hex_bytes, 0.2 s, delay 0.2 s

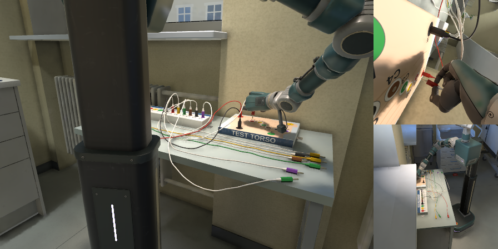R 282 256 961, 18 38 91, -98 -1 20, 1, tips 17 35 106, 19 56 108, 7 45 63, -10 43 56, -22 42 51. Base. Camera 338, 0 32 95, 100 -1 0

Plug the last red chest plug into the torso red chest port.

800800800800800800FFF800800800800800800800800800800800800800800800800800800
